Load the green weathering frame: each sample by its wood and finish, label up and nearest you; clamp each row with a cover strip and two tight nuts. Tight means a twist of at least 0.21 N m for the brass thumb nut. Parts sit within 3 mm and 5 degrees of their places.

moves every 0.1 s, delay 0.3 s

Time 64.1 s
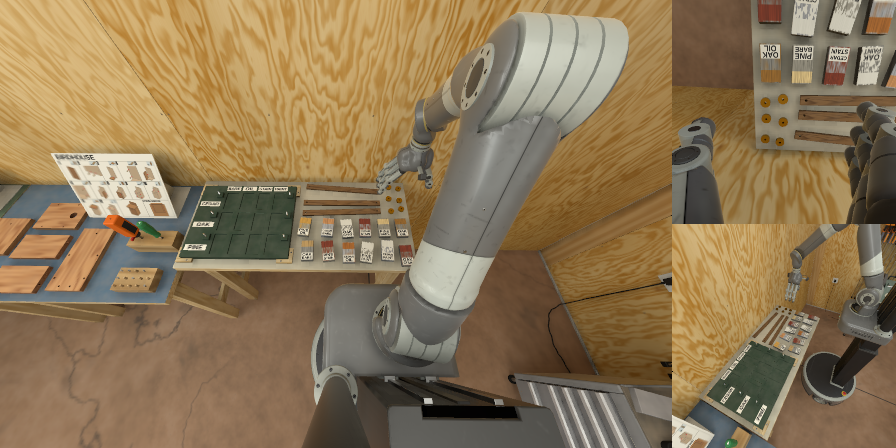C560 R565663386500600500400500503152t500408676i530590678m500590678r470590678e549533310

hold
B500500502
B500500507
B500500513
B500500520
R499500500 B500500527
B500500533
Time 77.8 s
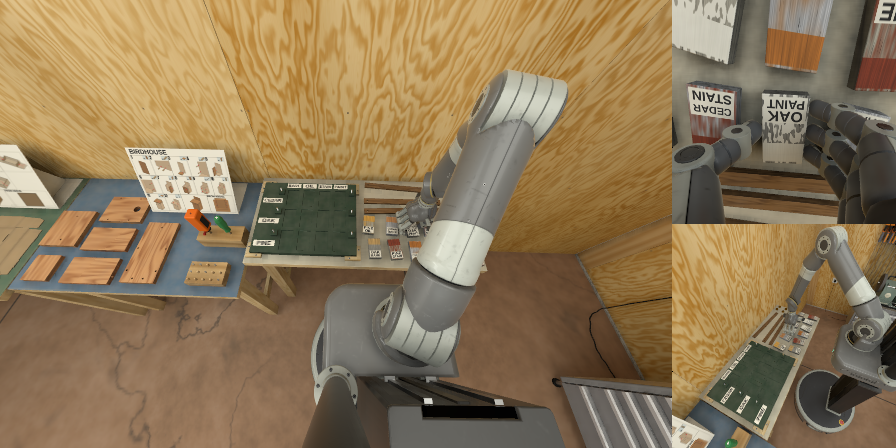C560 R585715371500600500400500494048t500463675i530535678m500535678r470535678e570556332

Rt500524493i500487497m500487497r500487497
Rt500521493i500489497m500488497r500489497
R500497500t500520494i500488497m500487497r500488497
R500494500t500518495m500488498
R500487500t500517496i500489498m500489498r500489498
R499479500t500516496i500490498m500490498r500490498
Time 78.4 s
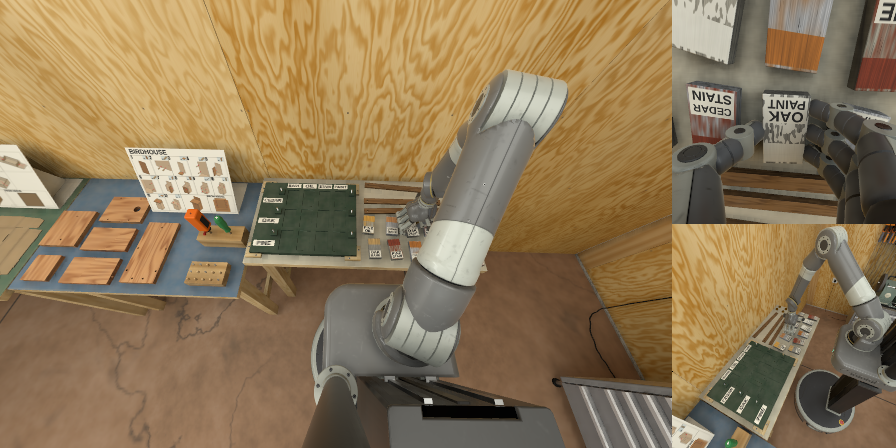C560 R585715371500600500400500494044t500466675i530534678m500534678r470534678e570556332

R494471500t500516496i500491498r500491498e486480485
R484466501500501500500t500515496i500492498m500491498
R470470504t500514496m500492498r500492498
R457481505500501500500
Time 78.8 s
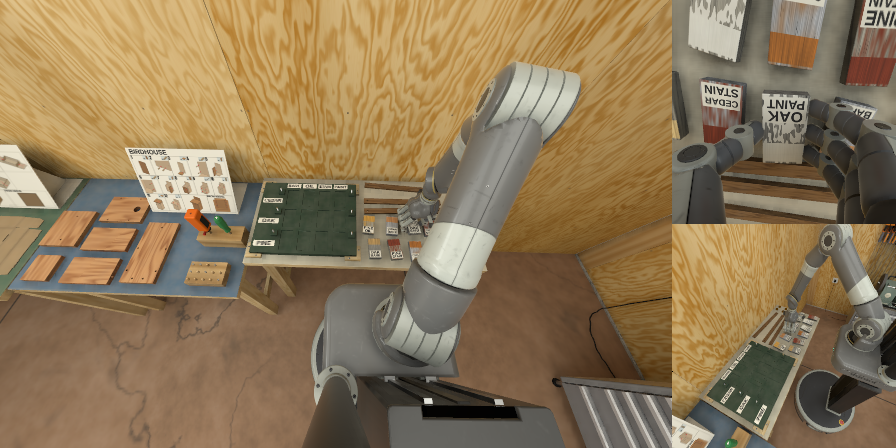C560 R583706371500600500400500494045t500465675i530533678m500533678r470533678e566550327

R449491506499502500500t500513497i500493499r500493499
R447497507499502500500
R447500506500502500500
R447500506
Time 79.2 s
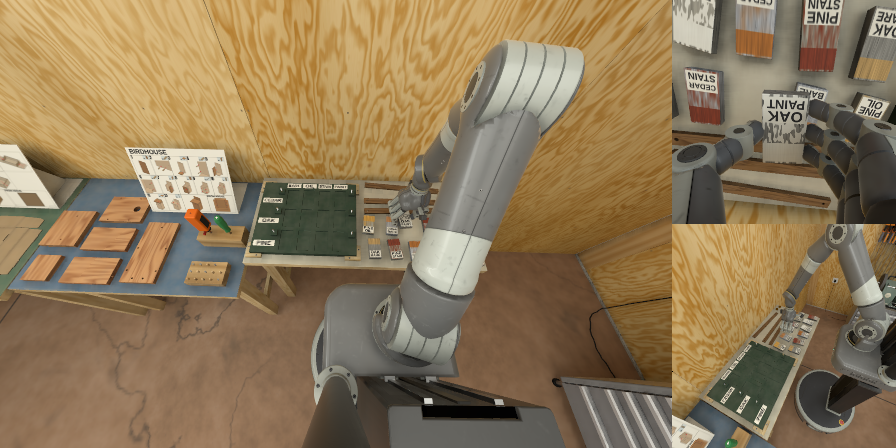C560 R566696373500600500400500496045t500465675i530533678m500533678r470533678e554543323

R447500506500501501500
R447500506500502501500
R447500506500502500500e467503503
R447500506500501500500t500512497m500493498e466504502
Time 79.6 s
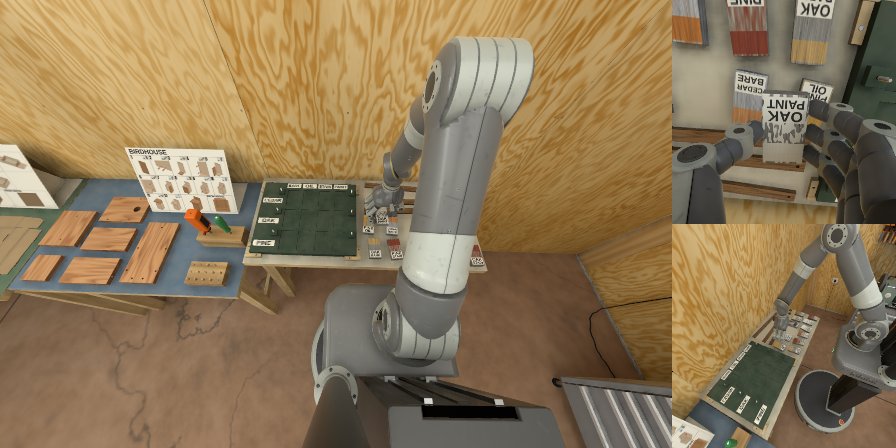C560 R543696376500600500400500498045t500465675i530533678m500533678r470534678e541543325

R448501506500501501500
R450504506500502501500
R459510505500502500500
R471517503500502500500
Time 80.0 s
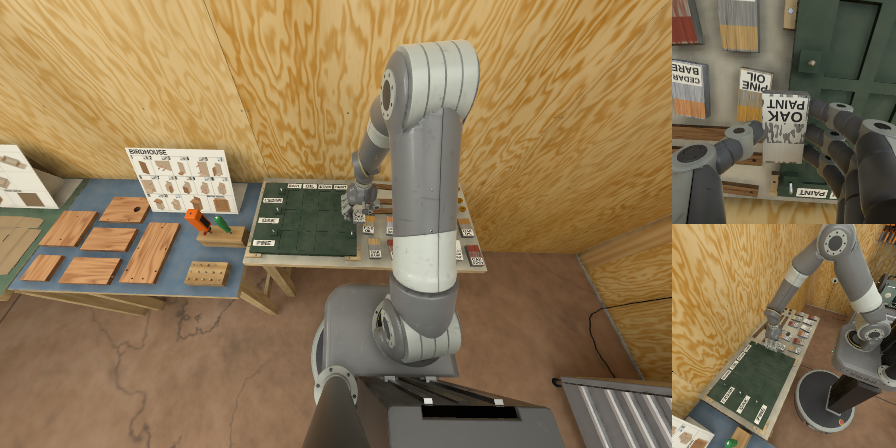C560 R520697379500600500400500501045t500465675i530533678m500533678r470534678e528545326

R484518502
R495514501
R500508500501501501500
hold
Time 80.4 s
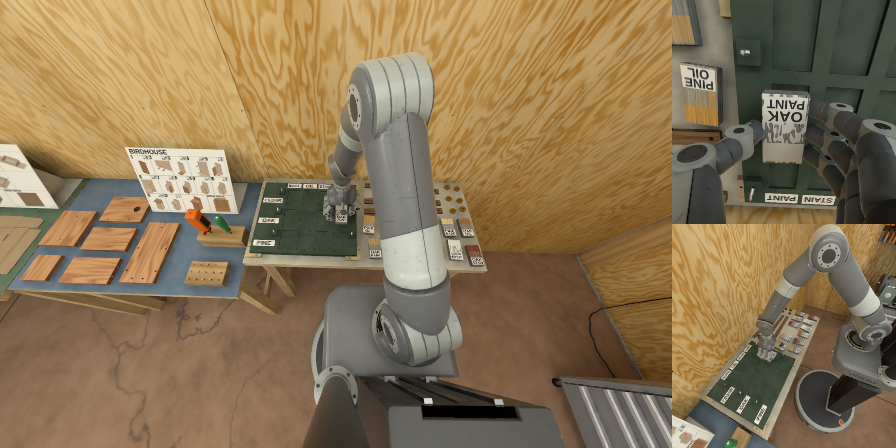C560 R506703381500600500400500504045t500465675i530533678m500533678r470534678e519550330

R500500500500500500500
hold
hold
R500502500
R500504499
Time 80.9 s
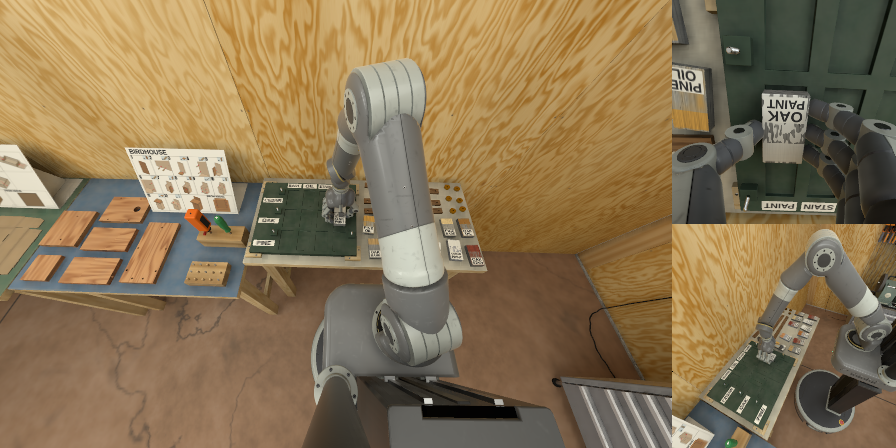C560 R506705381500600500400500505045t500465675i530533678m500533678r470534678e518552331

R500505499
R500505500
R500505500
R500505500
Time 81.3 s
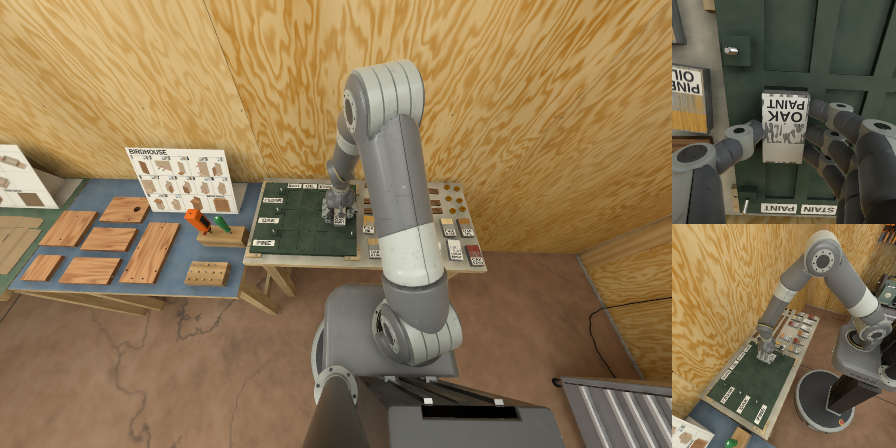C560 R506707381500600500400500505045t500465675i530533678m500533678r470534678e518553332

R500504500
R500502500
R500501500
hold
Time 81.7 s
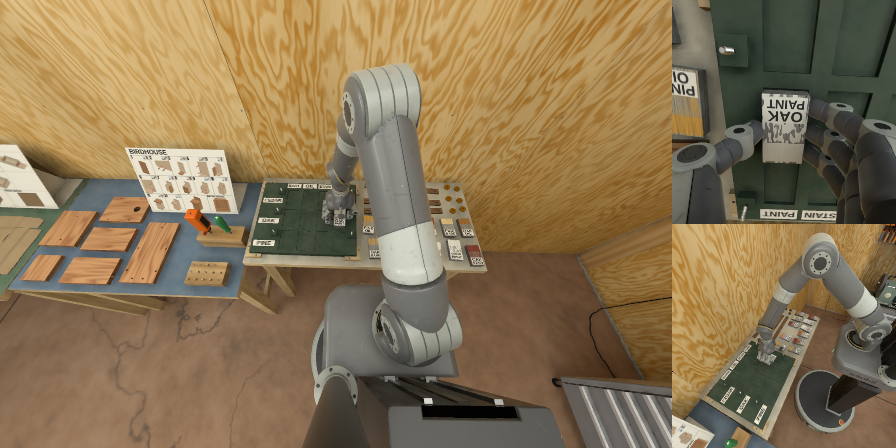C560 R506709381500600500400500505045t500465675i530533678m500533678r470534678e518554333

hold
Rt500506498i500497499m500496499r500497499
Rt500499500i500499500m500499500r500499500
Rt500499500i500502500m500502500r500502500
Rt500498500i500503500m500503500r500503500
Rt500498500i500504500m500504500r500504500
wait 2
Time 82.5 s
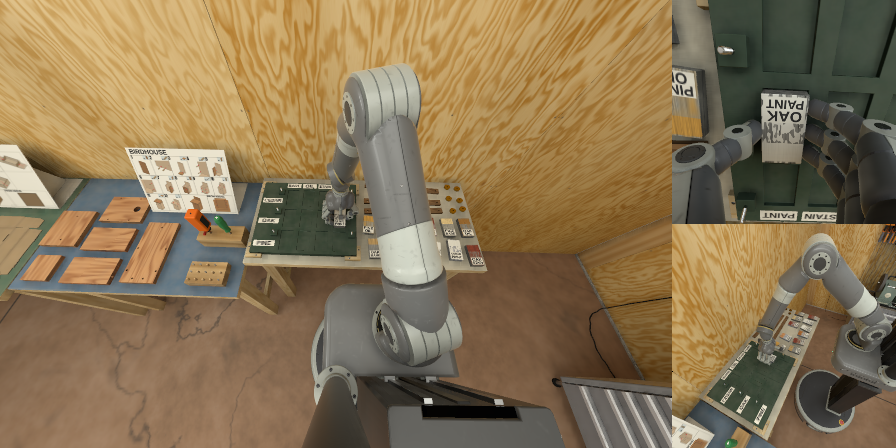C560 R506709381500600500400500505049t500463676i530535678m500535678r470535678e518554333

Ri500502500r500502500
R500500500
hold
R500497500
R500492500
R502485500
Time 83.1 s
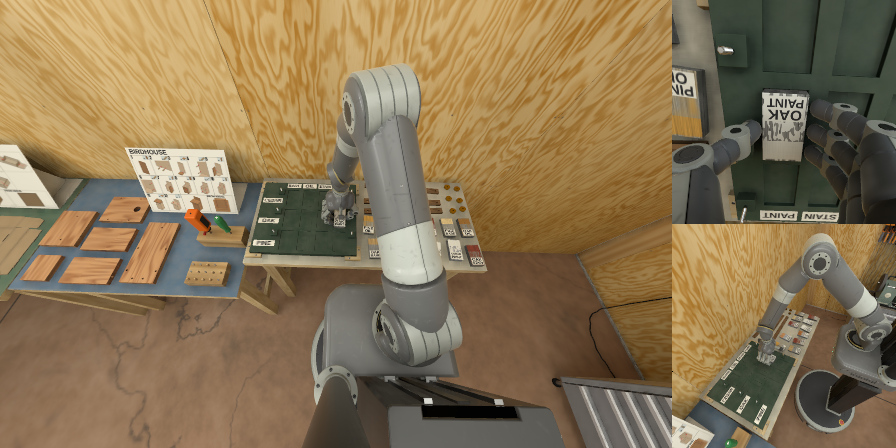C560 R506709381500600500400500505053t500461676i530538678m500537678r470538678e518554333

R506478499t500499500r500499500
R518476498
R534479497
R545486496
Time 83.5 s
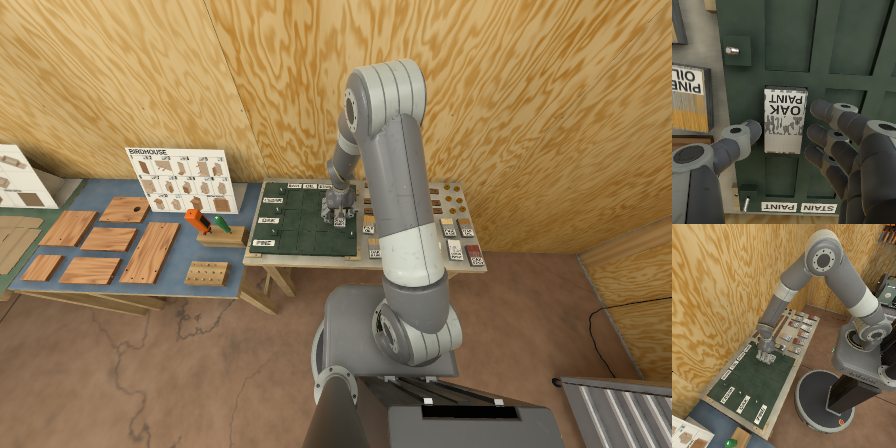C560 R507703381500600500400500505053t500461676i530538678m500537678r470538678e520550330

R551493496e525492496
R553498496
R553500496
R554500495
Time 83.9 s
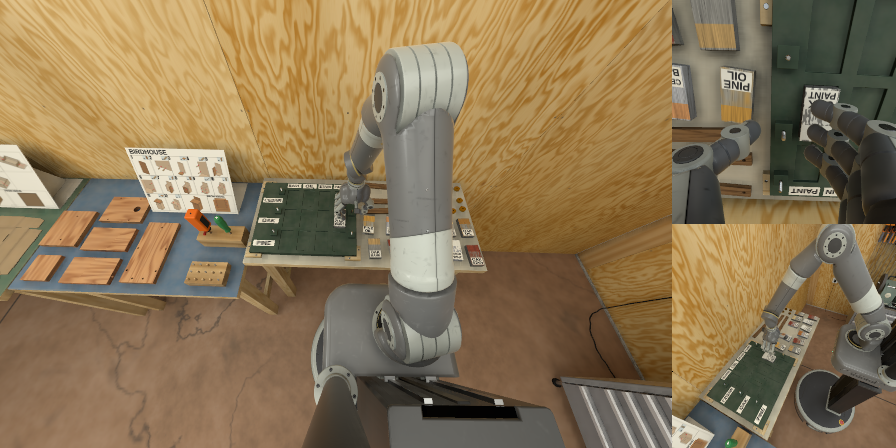C560 R528697379500600500400500505054t500461676i530538678m500538678r470537678e530544326

R554500495
R554500495
R553500495
R554500495
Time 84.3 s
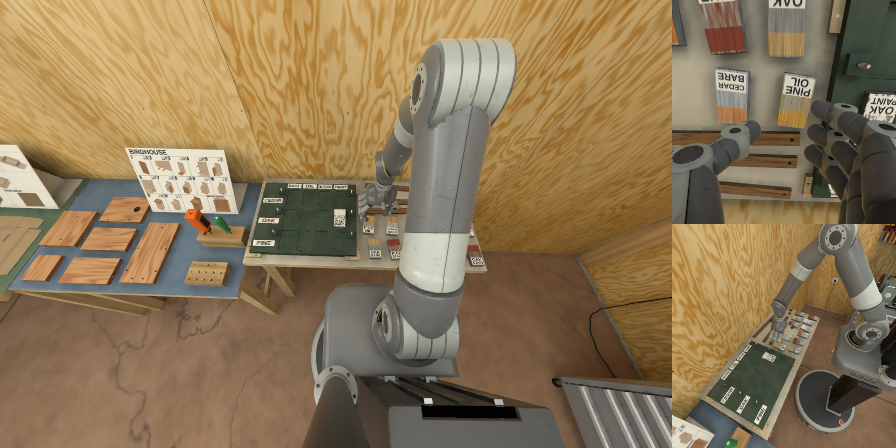C560 R549697377499600500400499505054t500461676i530538678m500538678r470537678e544543325

R554500496
R554500496
R553500495e524505497
R552502495
